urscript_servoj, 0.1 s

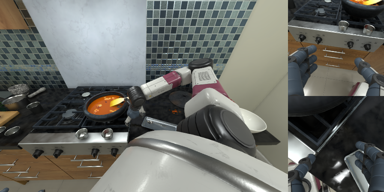R joints 117 80 46 136 62 74 -23, 387 -379 998, 25 -16 -96, -14 -98 13, 88, tips 0 -55 145, 23 50 146, 0 50 146, -23 51 147. L joints 55 66 99 138 27 35 -45, 443 102 1039, 56 -64 -53, -75 -66 0, 83, tips 0 51 145, 23 -50 147, 0 -50 147, -23 -50 147. Torso joints 310. Camera 93 -72 1472, 48 -67 -57, -81 -58 0
servoj([2.0384, 1.4008, 0.7984, 2.3735, 1.0826, 1.2982, -0.3994]) # right
rq_move(78) # right
set_thumb([0.000, -0.055, 0.145]) # right
set_index([0.023, 0.050, 0.146]) # right
set_middle([0.000, 0.050, 0.146]) # right
set_ring([-0.023, 0.051, 0.147]) # right
servoj([0.9638, 1.1492, 1.7281, 2.4168, 0.4654, 0.6182, -0.7887]) # left
rq_move(86) # left
set_thumb([0.000, 0.051, 0.145]) # left
set_index([0.023, -0.050, 0.147]) # left
set_middle([0.000, -0.050, 0.147]) # left
set_ring([-0.023, -0.050, 0.147]) # left
set_torso([0.310])

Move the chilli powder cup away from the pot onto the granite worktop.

servoj([1.9842, 1.1572, 0.8374, 2.3250, 1.0859, 1.2845, -0.0591]) # right
rq_move(97) # right
set_thumb([0.000, -0.047, 0.146]) # right
set_index([0.023, 0.043, 0.146]) # right
set_middle([0.000, 0.043, 0.146]) # right
set_ring([-0.023, 0.044, 0.147]) # right
servoj([0.9640, 1.1508, 1.7277, 2.4170, 0.4665, 0.6158, -0.7897]) # left
